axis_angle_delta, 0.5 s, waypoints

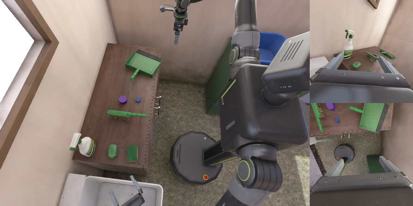R 376 -468 1315, 0 0 -100, 0 -100 0, 110. L 565 326 1094, 64 -77 -7, -74 -64 20, 110. Camera 423 306 2028, 3 -43 -90, -99 -11 2

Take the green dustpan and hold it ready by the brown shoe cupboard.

right position: 4.2 -0.3 -8.0; rotation: 0.07 -0.98 0.17 15.2; gripper: 8.6
left position: -5.8 -3.8 -1.9; rotation: 0.67 -0.18 -0.72 15.2; gripper: 9.4
